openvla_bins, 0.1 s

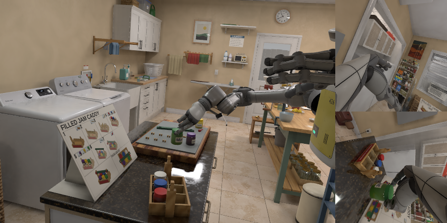R 48 82 1089, -74 59 32, -25 20 -95, 25, tips 14 23 134, 17 79 135, 7 48 68, -11 46 60. L 217 -60 466, -78 14 61, 62 29 73, 104, tips 9 10 133, 25 -112 135, 6 -113 135, -11 -113 131. Base. Camera 1465, 9 -97 -23

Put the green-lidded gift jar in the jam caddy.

128 133 109 130 122 126 24 128 128 128 128 128 128 128 128 128 128 128 128 128 128 128 128 128 128 255 128 128 128 128 128 128 128 128 128 128 128 128 128 128 128
